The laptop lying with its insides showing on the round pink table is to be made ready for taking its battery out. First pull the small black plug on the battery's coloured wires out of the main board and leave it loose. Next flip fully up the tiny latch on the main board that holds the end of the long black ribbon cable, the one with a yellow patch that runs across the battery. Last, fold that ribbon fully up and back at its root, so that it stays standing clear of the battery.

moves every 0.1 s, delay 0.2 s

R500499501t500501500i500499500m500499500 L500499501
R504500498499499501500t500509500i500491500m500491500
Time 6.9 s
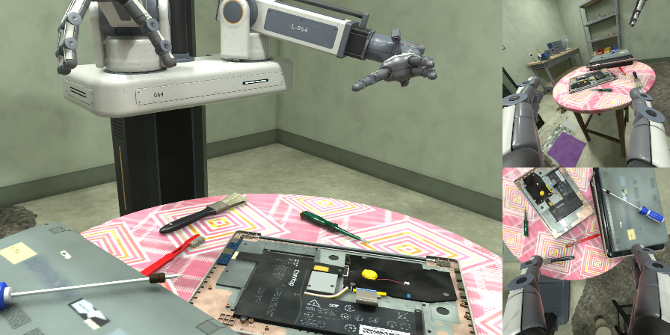C520 R456520413525590465425495434126t500425646i512574647m488574647e438475457 L571539489459507409414530541126t500575645i512426647m488426647e575529556

R511503495499497502500t500512500i500488500m500488500
R523507490498494503500t500511500i500489500m500489500
R535511485497492504500t500508499i500490499m500490499
R544514480495491505500t500507500i500489500m500489500
R548516478495490505500t500506500i500496500m500496500
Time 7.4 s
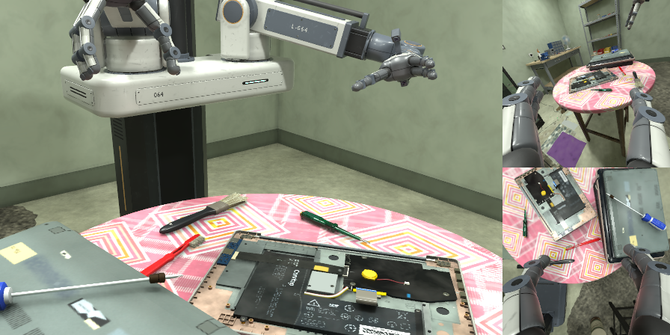C520 R462523409524590464429491430107t500437646i512561647m488561647e442476455 L571539490459507409414530541126t500575645i512426647m488426647e575529556

R549517477495490505500t500506500i500495500m500495500
R550518477496490504500t500499500i500499500m500499500
R549520477496490505500t500505501i500491500m500491500
R548522477495490505500t500501500i500498500m500498500
R547523477495490505500t500502500i500499500m500499500
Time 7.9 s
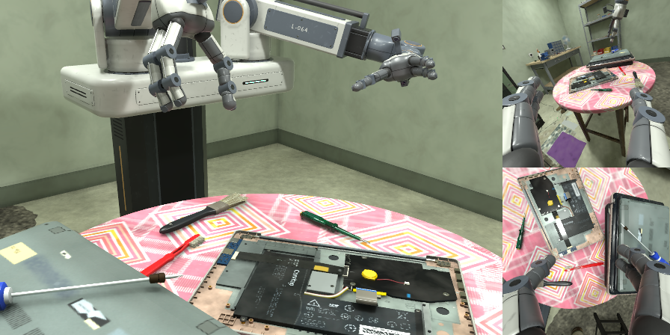C520 R487532397522590462444480420092t500444646i512553647m488553647e462482445 L571539489459507409414530541126t500575645i512426647m488426647e575529556

R546524477495491504500t500514499i500491500m500491500
R545526477495491504500t500502500i500501500m500501500
R544529478495490505500
R541532478496490505500t500494500
R538535478496490505500t500497499
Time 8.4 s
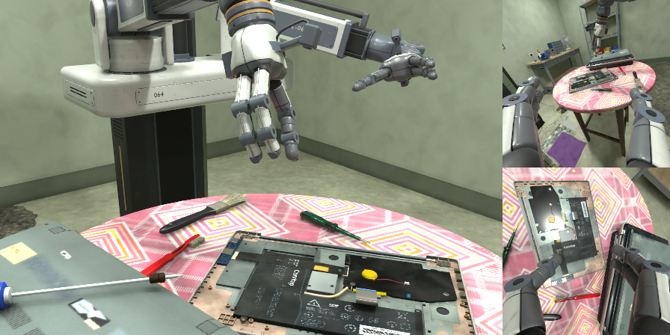C520 R510545385520589458460469414077t500452646i512547647m488547647e484493433 L572539489459507409414530541126t500575645i512426647m488426647e575529556

R532536481496490504500
R525536484495490504500
R516533488495491504500
R510530491496492504500
R504523494497494503500
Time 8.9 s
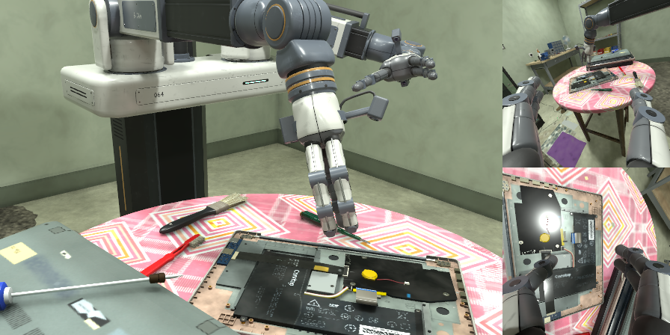C520 R527564375520587456479460411085t500448645i512550647m488550647e500508423 L572539489459507409414530541126t500575645i512426647m488426647e575529556

R501516497
R499508499499499501500
R499503500
hold
hold
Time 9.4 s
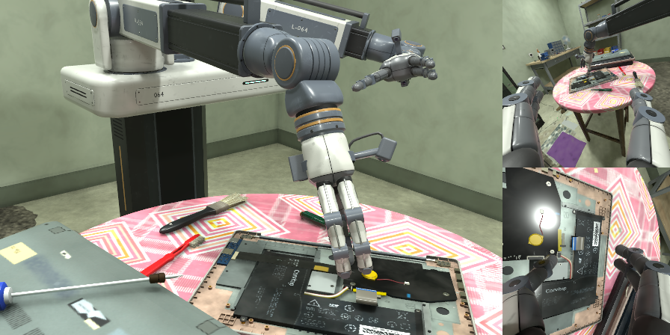C520 R529573372520587454487456411085t500448645i512550647m488550647e503518421 L572539489459507409414530541126t500575645i512426647m488426647e575529556

hold
hold
hold
R499497501
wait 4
R499500499
R499502498
R499504497
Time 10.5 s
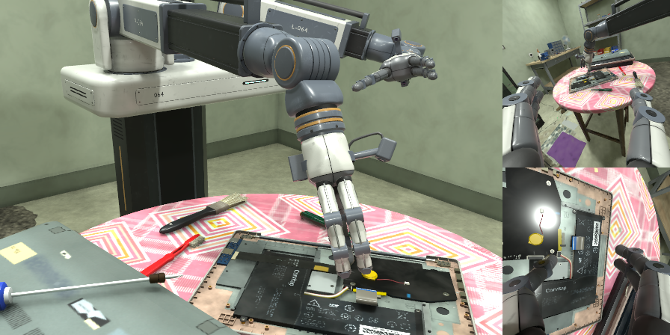C520 R529573372520587454487456411085t500448645i512550647m488550647e503518421 L572539489459507409414530541126t500575645i512426647m488426647e575529556

R499504497
R499504497
R499504498
R499504499
R499504500
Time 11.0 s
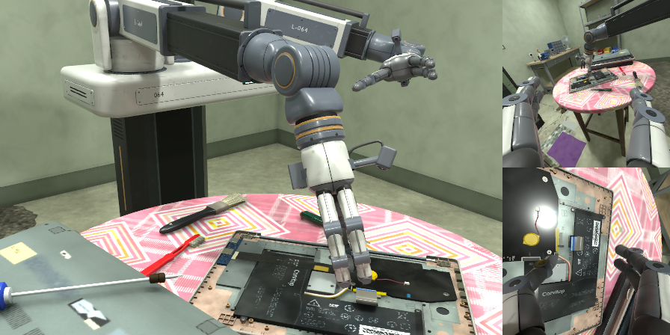C520 R529576371519587454487456411085t500448645i512550647m488550647e503520419 L572539489459507409414530541126t500575645i512426647m488426647e575529556

R500504501
R500503501
hold
R499500501
R499500501
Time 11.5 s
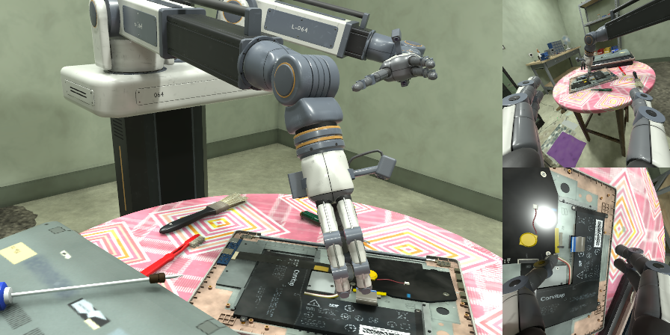C520 R529578370520587454487456411085t500448645i512550647m488550647e503523419 L572539489459507409414530541126t500575645i512426647m488426647e575529556

R499501501
hold
R499501500
R499502500
R499499500
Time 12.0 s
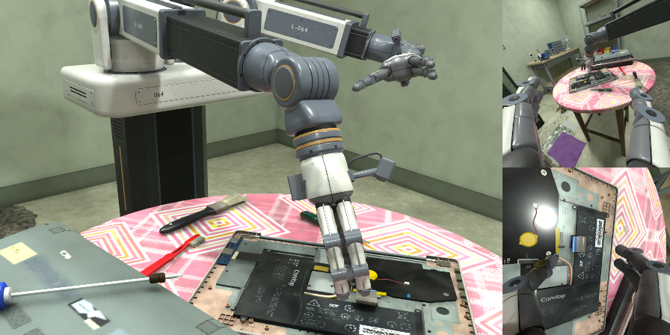C520 R529579370520587454487456411085t500448645i512550647m488550647e503523419 L572539489459507409414530541126t500575645i512426647m488426647e575529556

Rt500499501
hold
hold
R500499501
hold
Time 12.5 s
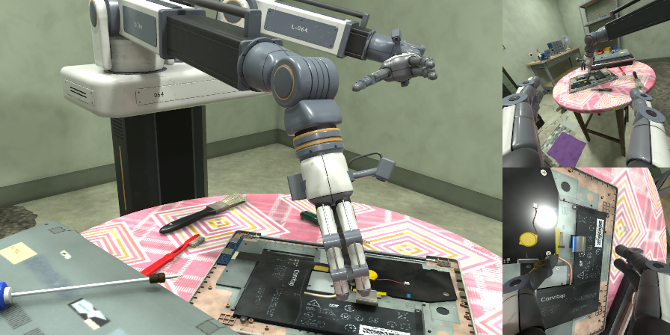C520 R529579370520587455487456411085t500448646i512550647m488550647e503523419 L572539489459507409414530541126t500575645i512426647m488426647e575529556

hold
R500498499
R501496499
R500496498
R499497497
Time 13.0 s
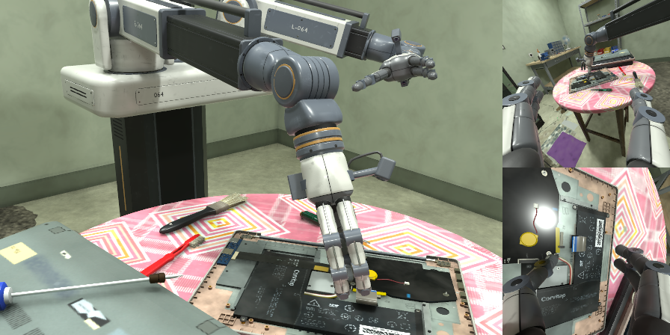C520 R529579370520587455487456411085t500448646i512550647m488550647e503523419 L572539489459507409414530541126t500575645i512426647m488426647e575529556

R498498496
R498498496
R498498497
R498499497t500502500
Rt500503500
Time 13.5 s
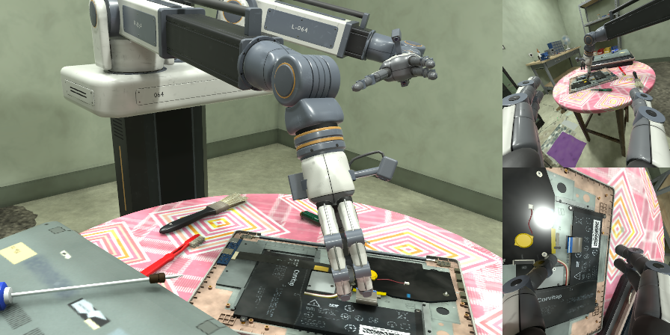C520 R529578369520587454487456411087t500447646i512550647m488550647e503522418 L572539489459507409414530541126t500575645i512426647m488426647e575529556

R499501498
R499501497t500504500
R498502497t500506500
R498502497t500507500
R498503497t500508500
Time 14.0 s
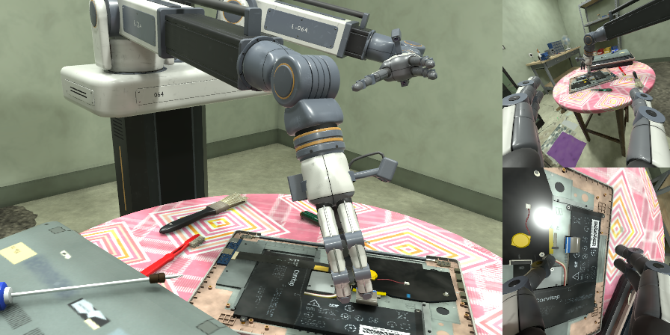C520 R528578368520587455487457411089t500444645i512550647m488550647e503522416 L572539490459507409414530541126t500575645i512426647m488426647e575529556

R498504496t500509500
R498504495
Rt500510501
Rt500511501
R499501499t500502501
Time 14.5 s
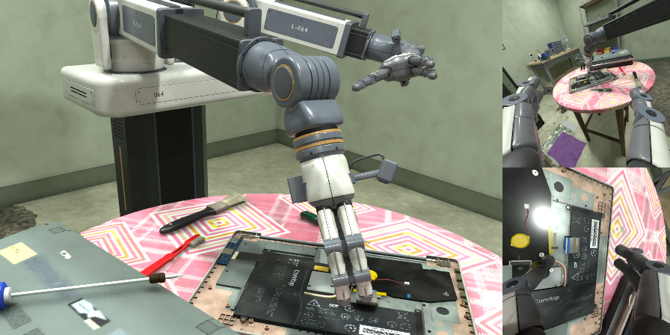C520 R528578367520587456487458410089t500444644i512550647m488550647e503523415 L572539490459507409414530541126t500575645i512426647m488426647e575529556

Rt500497501
Rt500495500
R500499501t500496500
Rt500496500
R500500501t500495500
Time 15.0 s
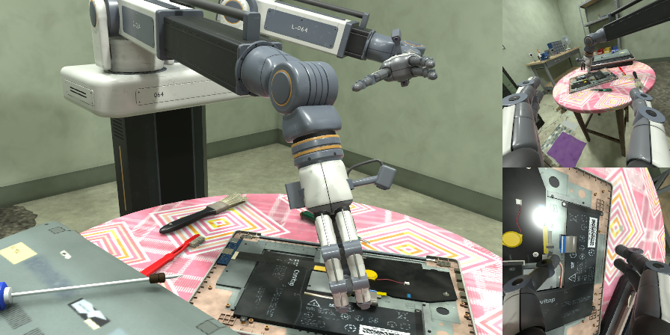C520 R528580366520587454487456411082t500451646i512550647m488550647e503524415 L572539489459507409414530541126t500575645i512426647m488426647e575529556

hold
Rt500495499
Rt500494499
hold
hold
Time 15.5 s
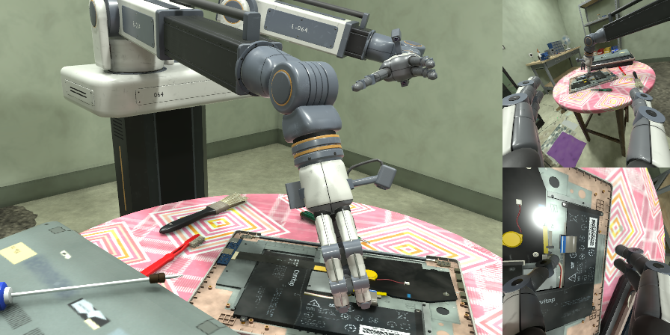C520 R528580366520587454487456411083t500450646i512550647m488550647e503524415 L572539489459507409414530541126t500575645i512426647m488426647e575529556

R500499500t500507500i500492500m500492500
R499499499t500511500i500489500m500489500
R499498497t500511500i500489500m500489500
R498497497t500508500i500488500m500488500
R499493499499498500500t500505500i500488500m500488500
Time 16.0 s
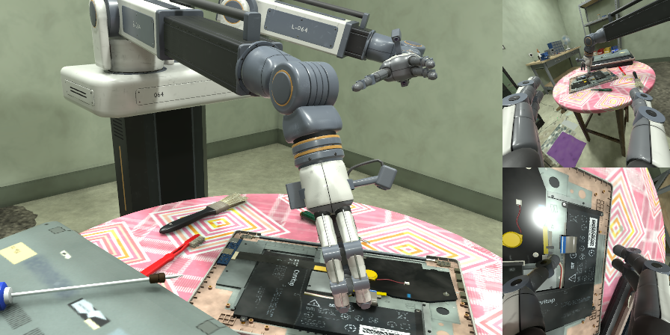C520 R528580366520587454487456411074t500454645i512545647m488545647e503524415 L572539489459507409414530541126t500575645i512426647m488426647e575529556

R499489502498494501500t500511500i500488500m500488500
R500487506496489501500t500511500i500488500m500488500
R500487510495485501500t500512500i500487500m500487500
R500489514494482501500t500512500i500487500m500487500
R500492516494481502500t500512500i500488500m500488500
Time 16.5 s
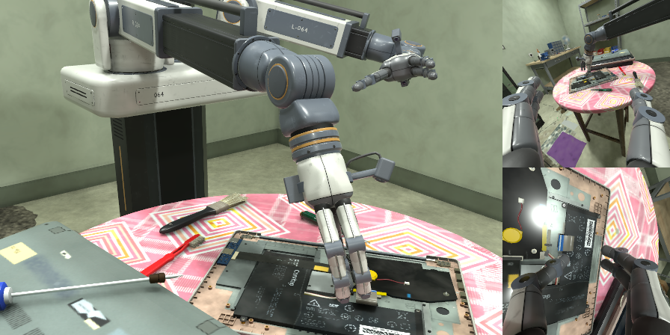C520 R528577366522586454495454412042t500468645i512528647m488528647e501522415 L572539489459507409414530541126t500575645i512426647m488426647e575529556

R500496517494481502500t500512500i500494499m500494499
R501498517494481502500t500503499i500496499m500496499
R501499517494481502500t500511495i500489496m500489496
R500500517494481502500t500503499i500497499m500497499
R500502517495481501500t500511496i500493497m500493497
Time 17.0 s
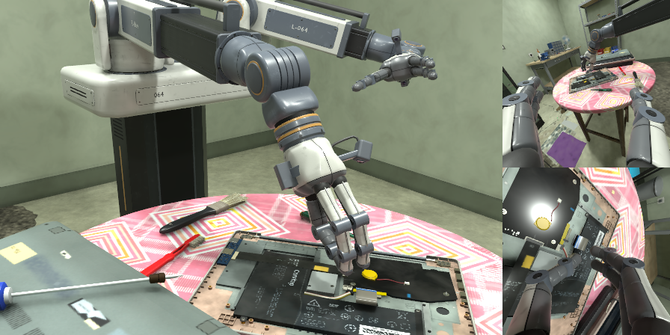C520 R529574373535582454524445420012t500484645i512514646m488514646e495521423 L572539489459507409414530541126t500575645i512426647m488426647e575529556

R501502517495481501500t500515494i500490496m500490496
R501503517494481502500t500497501i500502501m500502501
R501504517494481502500t500492504i500507503m500507503
R500505515494481502500t500491505
R500505513494481502500
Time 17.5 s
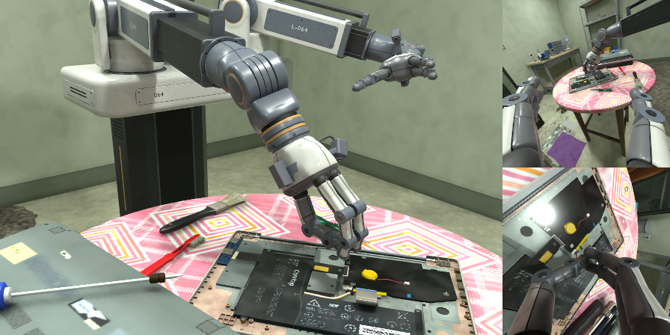C520 R530575382547579460550439438000t500496641i512505643m488505643e489524428 L572539489459507409414530541126t500575645i512426647m488426647e575529556

R500505510494481502500
R500504508495482501500
R500503505496485501500
R499502503497489501500
R499501501498494500500
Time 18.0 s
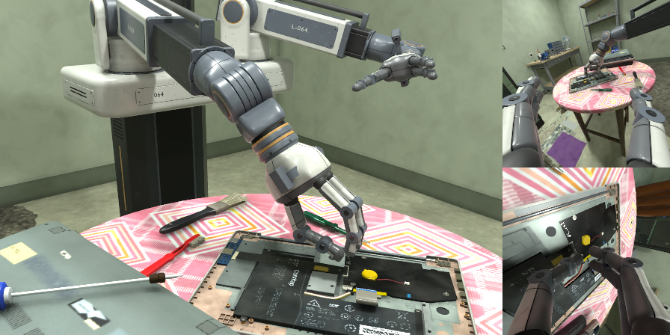C520 R530578388556577469568436464008t500486646i512512646m488512646e485527429 L572539489459507409414530541126t500575645i512426647m488426647e575529556

hold
hold
hold
R500500500
R501502499
R501504499
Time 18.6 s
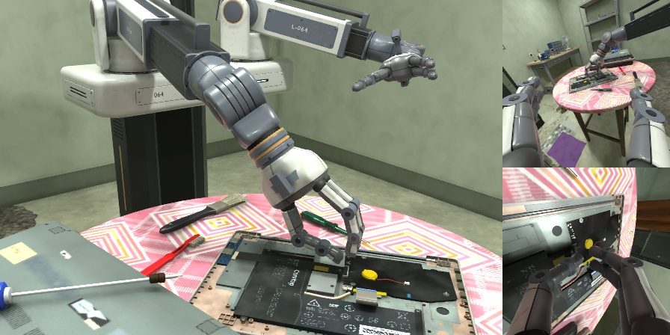C520 R530579389559576472572435474009t500486646i512512646m488512646e483529428 L572539489459507409414530541126t500575645i512426647m488426647e575529556

R501504499
R500504500
R500504500
R499503501499500500500
R499501500
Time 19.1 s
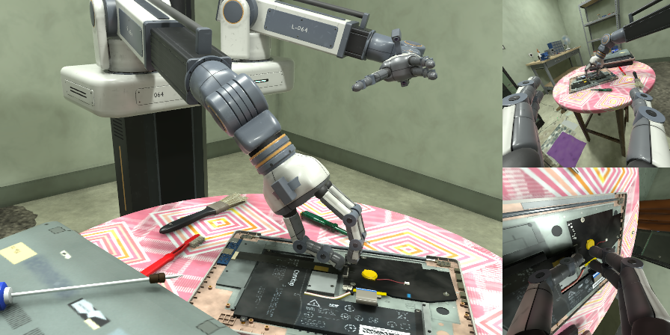C520 R531581388559576472572435474009t500486646i512512646m488512646e484530427 L572539489459507409414530541126t500575645i512426647m488426647e575529556

R500500500
R500501500
hold
R500498500t500499500
R500498501t500498500
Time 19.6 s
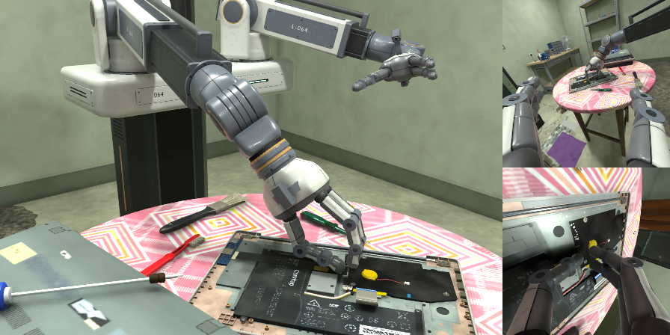C520 R531583388559576472572435474007t500488645i512512646m488512646e484532427 L572539489459507409414530541126t500575645i512426647m488426647e575529556

hold
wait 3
R500498500t500499501
R501498500
R501498500
R501498500
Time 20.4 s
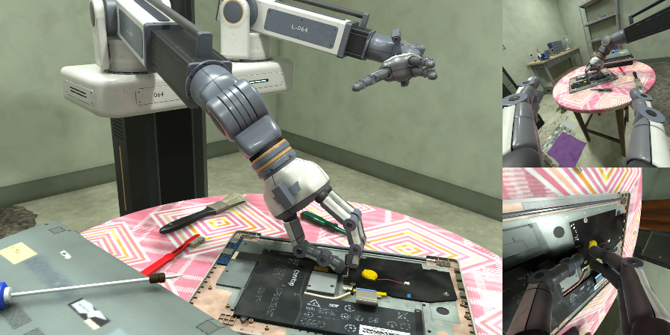C520 R531583388559576472572435474008t500487645i512512646m488512646e484532427 L572539489459507409414530541126t500575645i512426647m488426647e575529556

R501498500
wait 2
R501499500
R501498500
hold
R501497500
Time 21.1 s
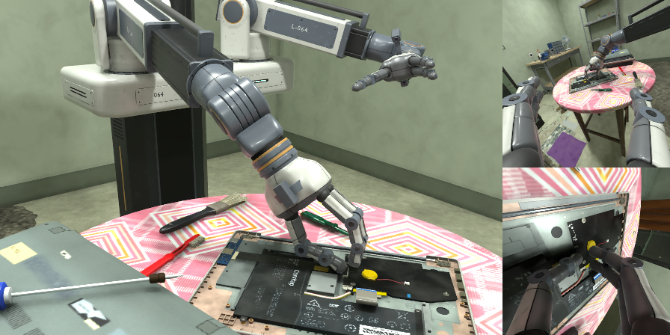C520 R531582388558576472572435474009t500486646i512512646m488512646e485531427 L571539489459507409414530541126t500575645i512426647m488426647e575529556

R501497500t500502499
R501497500
R501497500t500504498
R500496500
R498497501
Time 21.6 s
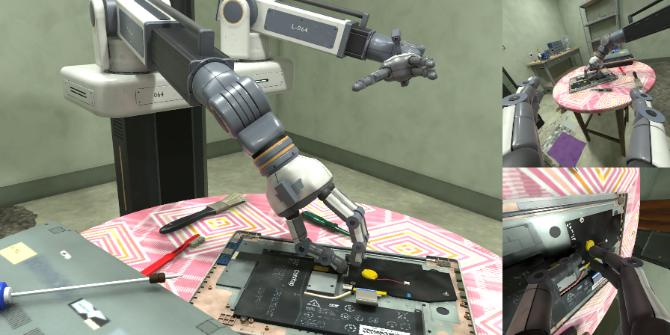C520 R532582388558576472572435474011t500484646i512512646m488512646e485531427 L571539489459507409414530541126t500575645i512426647m488426647e575529556

R496500502
R495502502t500500501
R496503501t500499501
R499503500
hold
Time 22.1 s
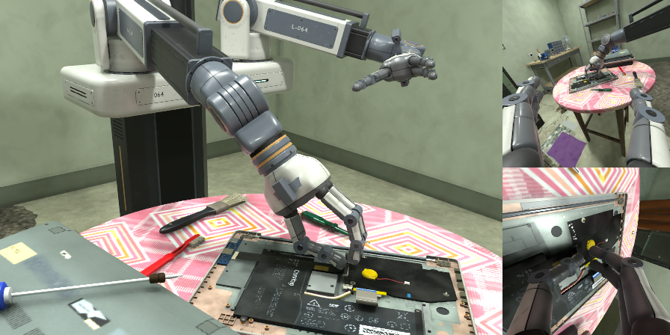C520 R531582388559576472572435474007t500488645i512512646m488512646e484531427 L572539489459507409414530541126t500575645i512426647m488426647e575529556

R502500500
R503499500
R503499500
R502498500
R502498500
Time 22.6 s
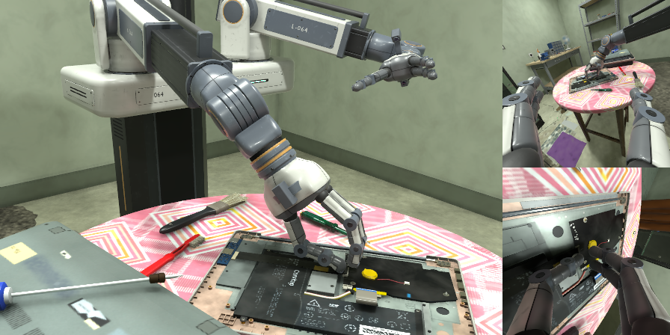C520 R531583388559576472572435474008t500487645i512512646m488512646e484532427 L571539489459507409414530541126t500575645i512426647m488426647e575529556

R503497500t500498500
hold
R502497500t500499500
Rt500501500
R501497500
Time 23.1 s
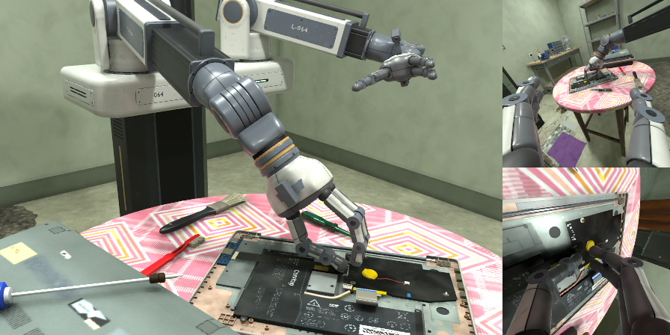C520 R532582388558576472572435474010t500485645i512512646m488512646e485531427 L571539489459507409414530541126t500575645i512426647m488426647e575529556

R501498500
Rt500503500
hold
hold
R498496501501500500500t500492499i500509500m500509500
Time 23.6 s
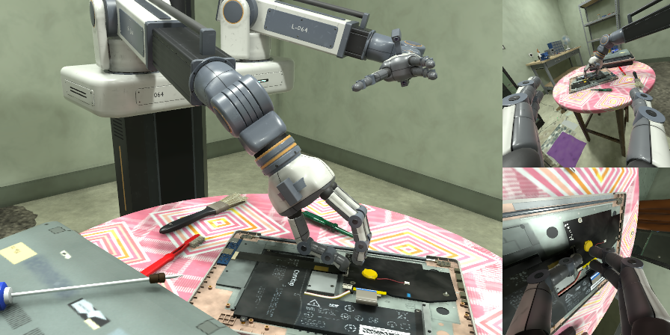C520 R533581388558576472572435474010t500485646i512512646m488512646e485530427 L572539489459507409414530541126t500575645i512426647m488426647e575529556

R497493501501500501500t500487499i500513500m500513500
R496491503501501502500i500511500m500511500
R496490506502501503500t500494500
R497491509502502503500t500499500
R499492510502501503500
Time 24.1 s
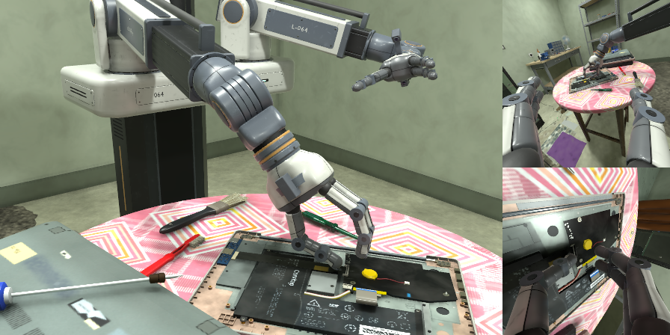C520 R532580388557577472572437473030t500475645i512522646m488522646e485528427 L572539489459507409414530541126t500575645i512426647m488426647e575529556

R500497511502501503500
R501500510502501502500
R500502507501501502500
R500503504501501501500
hold
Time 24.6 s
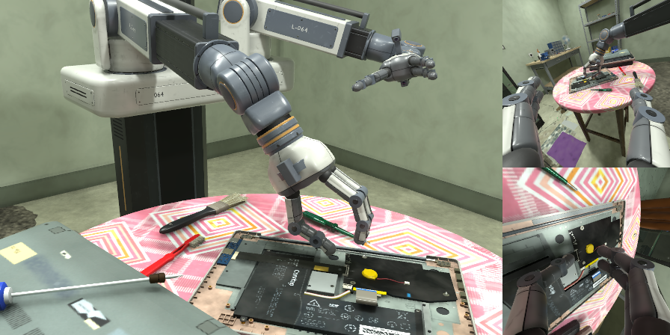C520 R531578393553581474575441469033t500474645i512524646m488524646e487525430 L572539489459507409414530541126t500575645i512426647m488426647e575529556

hold
hold
R500502501
R500506501
R500507500
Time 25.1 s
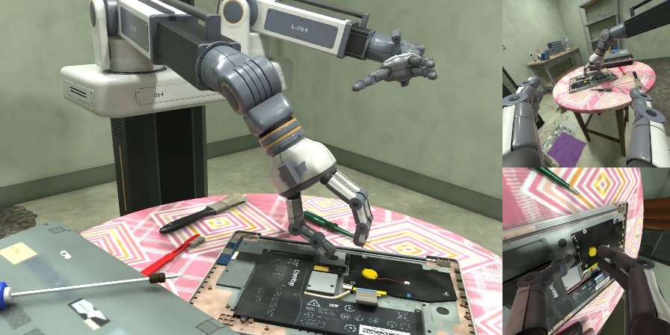C520 R531579394552582474575442468033t500474645i512524646m488524646e488525431 L572539489459507409414530541126t500575645i512426647m488426647e575529556

R500505499
R499502498
R498500497
R498499496
R499498496
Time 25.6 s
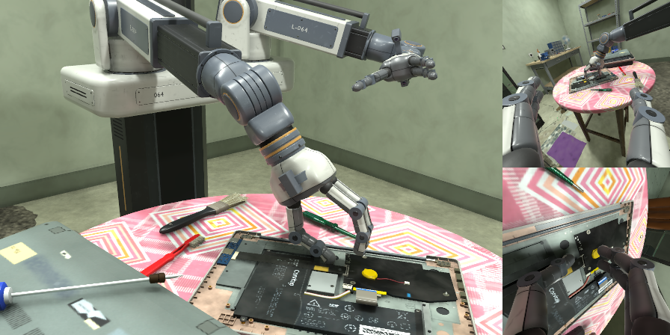C520 R531582393552582474575442468033t500474645i512524646m488524646e488528431 L572539489459507409414530541126t500575645i512426647m488426647e575529556

R499498497
hold
hold
hold
R499497500
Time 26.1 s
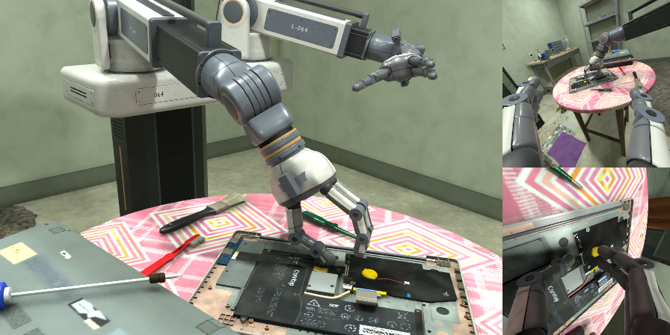C520 R531582392552582475575442468033t500474645i512524646m488524646e488528429 L572539490459507409414530541126t500575645i512426647m488426647e575529556

R499495500
R499492500500499500500
R499490500
R498487500500500499500
R497484500t500501500
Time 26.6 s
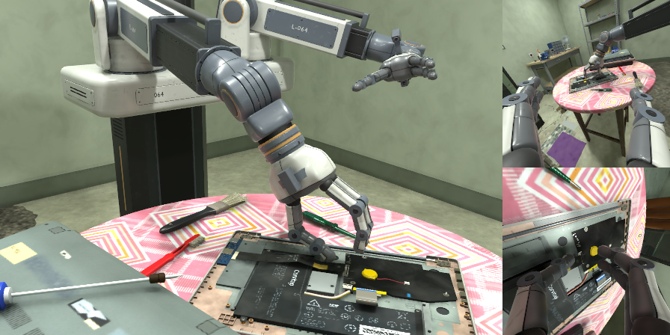C520 R531580392552582475575442468033t500474645i512524646m488524646e487527429 L572539489459507409414530541126t500575645i512426647m488426647e575529556

R494479501499500498500
R492475502498500497500
R488472503497500496500
R485469504497500495500
R480467505497500494500t500501501
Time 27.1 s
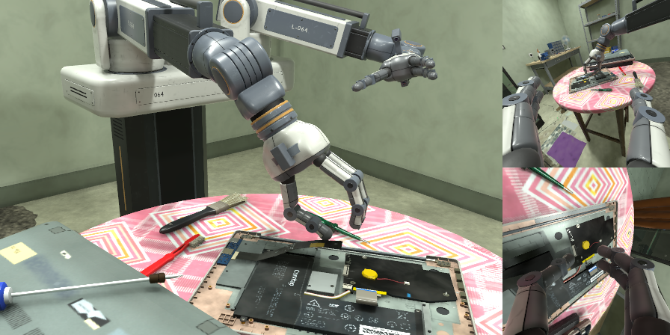C520 R529571393555580474573440468033t500474645i512524646m488524646e485521430 L572539490459507409414530541126t500575645i512426647m488426647e575529556

R475468506497501493500
R470470508496501493500
R465472509496501493500t500501500
R462476510496500493500
R459481510496500493500t500501499
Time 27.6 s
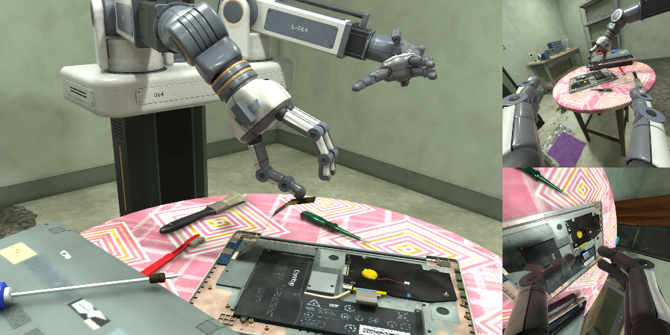C520 R518556396562572469566431471033t500475646i512524646m488524646e472512437 L572539490459507409414530541126t500575645i512426647m488426647e575529556

R458487511496500493500
R458491511496500494500
R460497510496500494500
R461501510497501494500
R464505509497501494500
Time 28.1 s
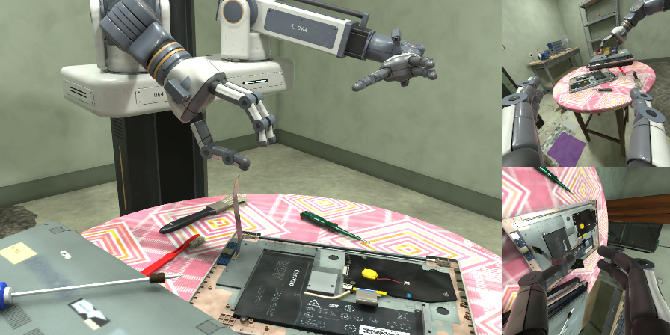C520 R498548402570562465557422475032t500475646i512524646m488524646e451510447 L572539490459507409414530541126t500575645i512426647m488426647e575529556

R467508508497500495500t500500499
R472510507498500497500
R476509505
R483508504
R488507503499500500500
